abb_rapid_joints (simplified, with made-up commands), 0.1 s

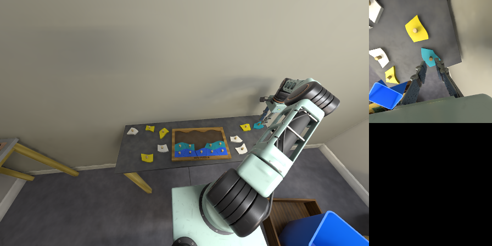R joints 55 69 22 52 -23 62 -118, 499 -474 71, 0 0 -100, 99 -12 0, 28. Torso joints 397. Base. Camera -5 127 741, 62 -6 -78, -10 -99 0
MoveAbsJ [54.5,69.0,21.8,52.2,-23.0,62.4,-118.0], v10, fine, tool0;
g_MoveTo 28.0;
Set_torso [397.2];
Set_base [0.0,0.0,0.0];

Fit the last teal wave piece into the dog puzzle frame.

MoveAbsJ [54.4,69.8,21.7,51.7,-23.1,62.0,-118.0], v40, fine, tool0;
Set_base [-0.2,-0.1,0.0];
